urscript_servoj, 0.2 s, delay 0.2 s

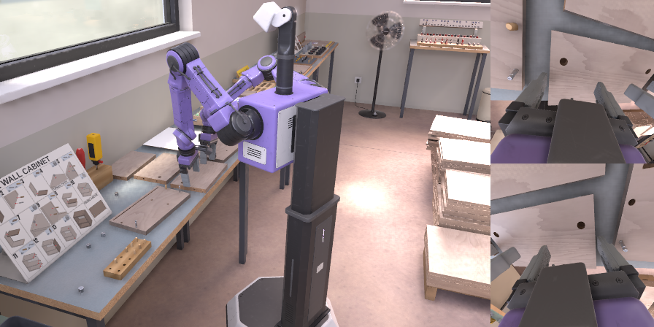R joints 109 13 51 96 -46 -55 55, 451 10 847, -8 19 -98, 39 -90 -21, 94. L joints 143 9 8 133 -6 -7 34, 377 178 846, 9 -20 -98, 40 -89 21, 94. Torso joints 740. Base. Camera -860 1262 1663, 59 -69 -42, -75 -66 1
servoj([1.9034, 0.2201, 0.8959, 1.6690, -0.7944, -0.9606, 0.9533]) # right
rq_move(1) # right
servoj([2.4917, 0.1576, 0.1414, 2.3128, -0.1048, -0.1183, 0.5881]) # left
rq_move(0) # left
set_torso([0.740])
set_base([0.000, 0.000, 0.0000])

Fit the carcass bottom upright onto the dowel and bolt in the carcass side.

servoj([1.8580, 0.1999, 0.8849, 1.6495, -0.8408, -0.9265, 0.9601]) # right
servoj([2.4137, 0.1381, 0.1515, 2.2782, -0.1155, -0.0642, 0.5762]) # left
set_base([0.000, 0.000, 0.0005])
